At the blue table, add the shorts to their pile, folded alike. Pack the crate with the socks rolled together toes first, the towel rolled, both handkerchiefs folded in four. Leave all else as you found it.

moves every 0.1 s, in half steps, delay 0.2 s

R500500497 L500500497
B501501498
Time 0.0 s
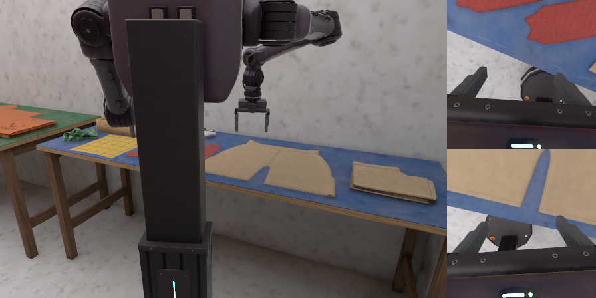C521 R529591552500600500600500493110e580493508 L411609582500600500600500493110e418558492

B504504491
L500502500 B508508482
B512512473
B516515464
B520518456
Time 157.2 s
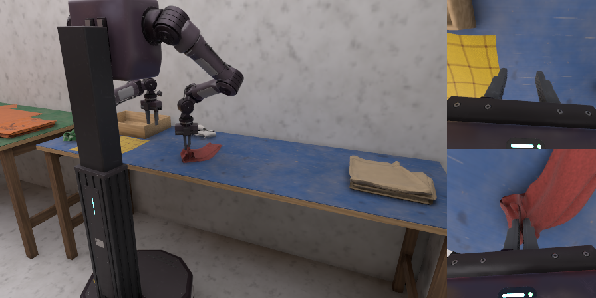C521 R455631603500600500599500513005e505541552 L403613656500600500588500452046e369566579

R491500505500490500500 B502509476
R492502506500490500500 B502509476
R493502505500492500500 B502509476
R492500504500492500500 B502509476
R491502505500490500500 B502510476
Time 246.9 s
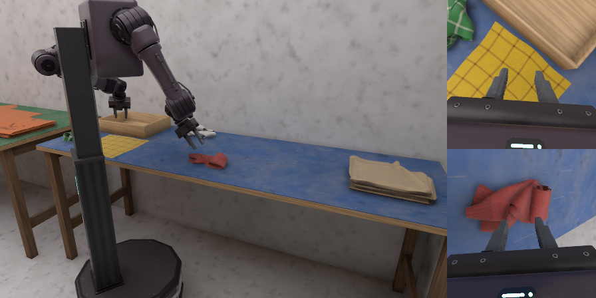C521 R470623597552584482579445472047e460559521 L354607668483588543597508522043e312526581

R498492499510500529500
R500492500510500529503
R503494500511500530500
R505494497511500530504
R508496496510500529500
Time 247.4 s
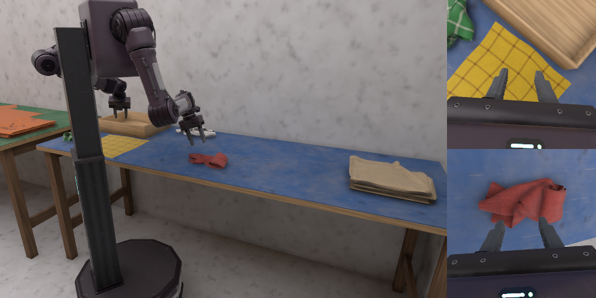C521 R470620597525596492591474468054e443564514 L354607668483588543597508522043e312526581

R510498498510500529500
R509500495508502525500
R507500495504500517500
R503502497502500507500
R501502498
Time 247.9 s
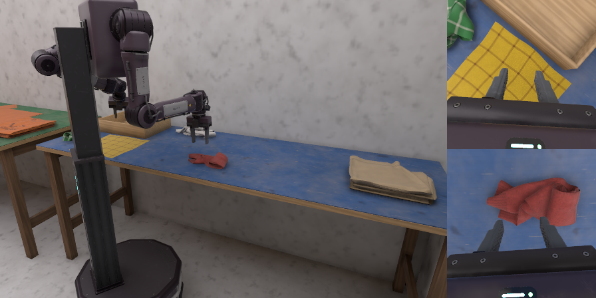C521 R473619596501600500594499467058e424566522 L354607668483588543597508522043e312526581

hold
hold
hold
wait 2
R501502498
hold
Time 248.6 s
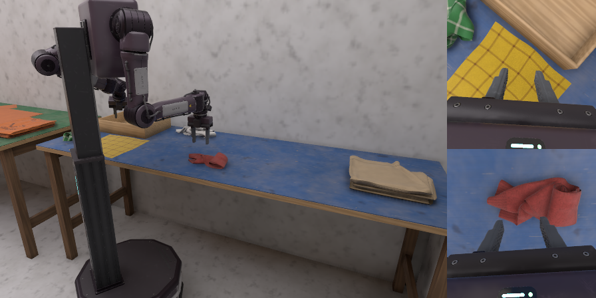C521 R473619596500600500594500467058e423566523 L354607668483588543597508522043e312526581

hold
R500500500
hold
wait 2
Re501500493
R501504498502500501500
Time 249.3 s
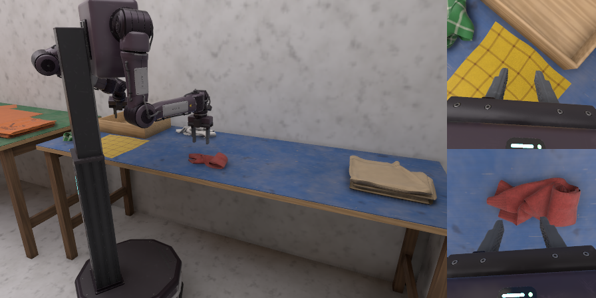C521 R473619596500600500594500467058e424566523 L354607668483588543597508522043e312526581

R512506495502500504500
R523508491501500506500
R537512486502500507500
R547514484505500509500
R549514481504500511500
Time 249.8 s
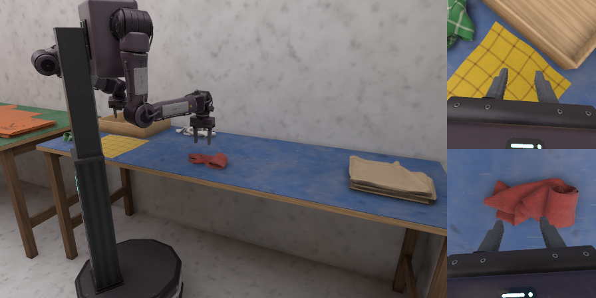C521 R477620594497600501594503467058e423566526 L354607668483588544597508522043e312526581

R548514483504500511500
R548514483504500508500
R545514483504500508500
R538510485502500507500
R525508489502500504500
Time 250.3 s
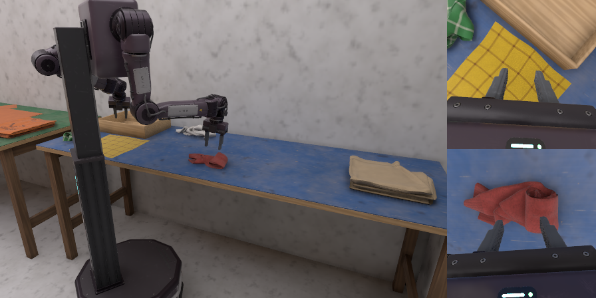C521 R490624590487599505593514467058e427565535 L354607668483588544597508522043e312526581

hold
R501502498500500500500
hold
hold
hold
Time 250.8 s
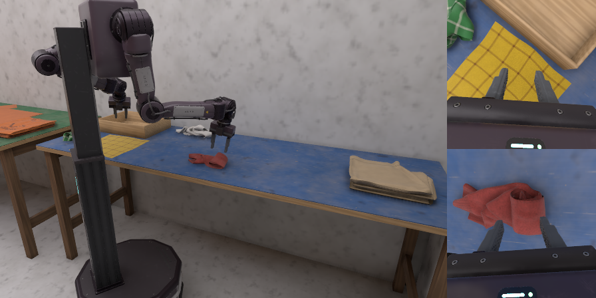C521 R495625588484598506593517468058e430565537 L354607668483588543597508522043e312526581

Re495502493
hold
Re496502492
hold
R500502500
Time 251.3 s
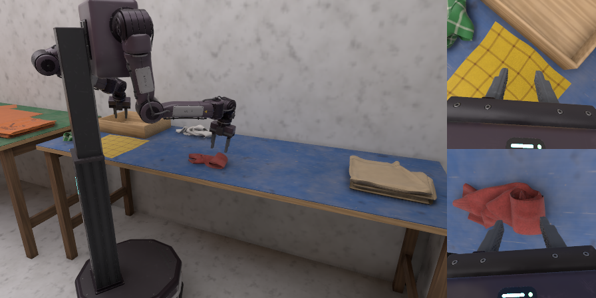C521 R495625588484598506593517467058e429565536 L354607668483588543597508522043e312526581

hold
Re508500494
hold
Re513500497
hold
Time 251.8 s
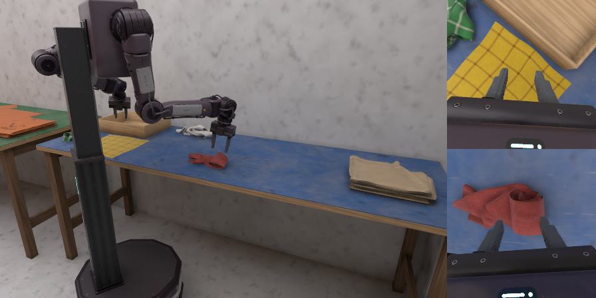C521 R495625588483598506593518468058e430565535 L354607668483588543597508522043e312526581

Re516498506
hold
Re519496508
Re524496512
Re524496512
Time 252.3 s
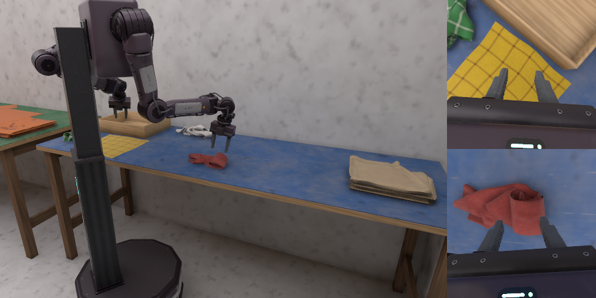C521 R495625588484598506593517468058e433564537 L354607668483588544597508522043e312526581

Re521494512
hold
hold
hold
R500498497500500500496
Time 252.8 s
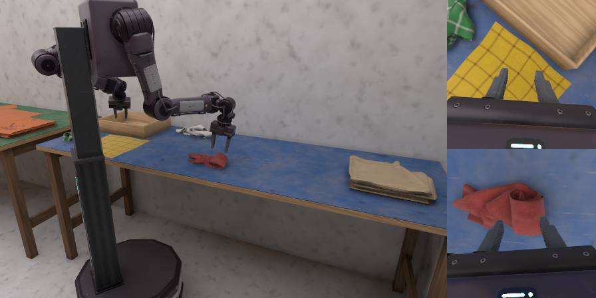C521 R495625588484598506593517468058e437563539 L354607668483588543597508522043e312526581

R500486497505500497500
R503472497511500493495
R504464495512502492500
R503468497509502492495
R501482498
R501496498501500498500
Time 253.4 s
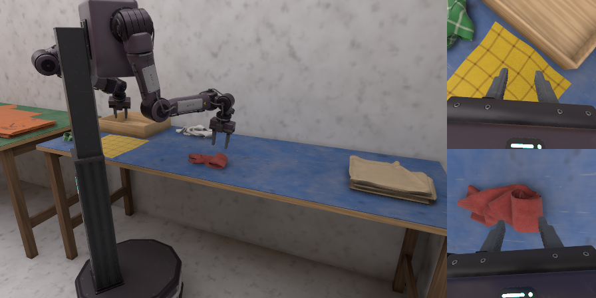C521 R496618588489599513594515468050e434565535 L354607668483588543597508522043e312526581

hold
hold
hold
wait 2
R503500500498498499500
R510498500497498495500
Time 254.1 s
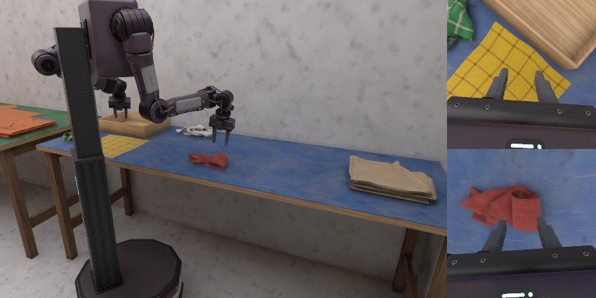C521 R496617588490599514594514468050e434565534 L354607668483588544597508522043e312526581

R517496504495498491500
R528494507493498486500
R535490511491496482500e521498494
R540488515489496478500e520498488
R545484521490496474500e524498486
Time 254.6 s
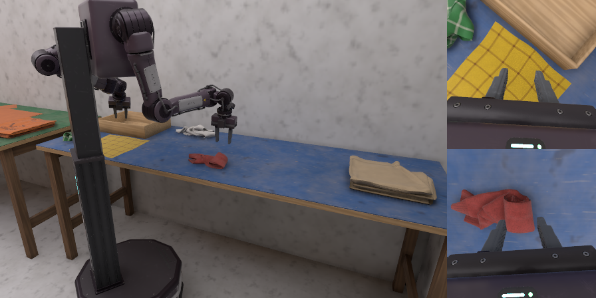C521 R502615589500600508595502470050e439564533 L354607668483588543597508522043e312526581

R551480526493494471500e529496487
R550478534495492468500e533494485
R547476544495492465500e534492484
R544476554499490463500e538490482
R537478562506486464500e538490482
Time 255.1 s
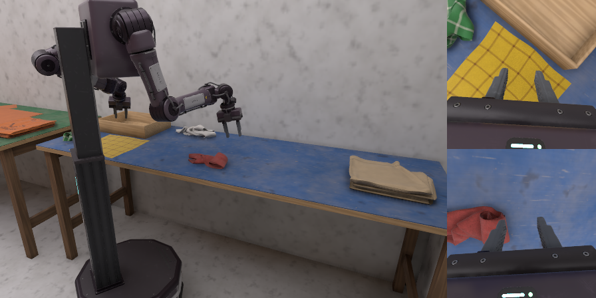C521 R515609598528596501593473477050e448563529 L354607668483588543597508522043e312526581

R525480570511484465500e539488481
R513482578515480469500e544484482
R502490582520476472500e545480483
R487496585523474478500e548476485
R473504584526470488500e551472488
